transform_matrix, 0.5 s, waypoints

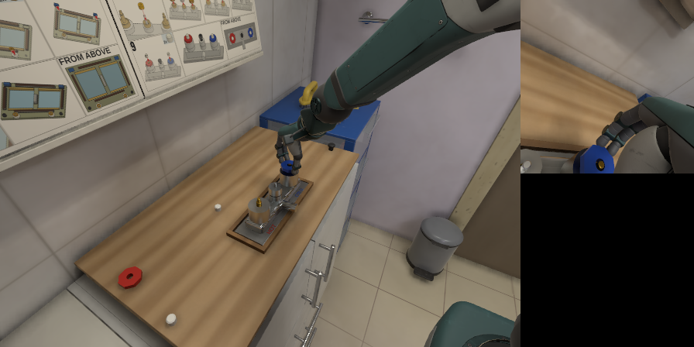R 509 -291 152, 2 -1 -100, 82 -57 2, 38, tips 15 17 124, 24 70 125, 6 71 125. Base. Camera 268 228 553, 43 -67 -61, -85 -52 -2
matrix: 0.567 0.823 0.018 0.509 0.823 -0.567 -0.011 -0.291 0.002 0.021 -1.000 0.152; gripper: 0.038; thumb: 0.015 0.017 0.124; index: 0.024 0.070 0.125; middle: 0.006 0.071 0.125
base: 0.000 0.000 0.000

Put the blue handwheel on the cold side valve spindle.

matrix: 0.572 0.820 0.018 0.509 0.820 -0.572 -0.014 -0.290 -0.001 0.023 -1.000 0.148; gripper: 0.023; thumb: 0.015 0.029 0.122; index: 0.024 0.065 0.124; middle: 0.006 0.066 0.123
